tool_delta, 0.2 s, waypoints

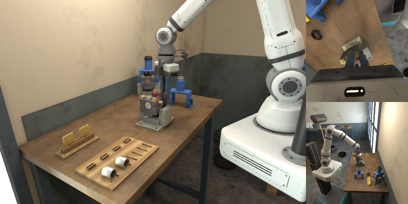R 50 277 845, 0 100 0, 53 0 -85, 16. Base. Camera 407, -1 36 93, 100 2 0

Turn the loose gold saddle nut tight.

R500500499500500558484 B500500500
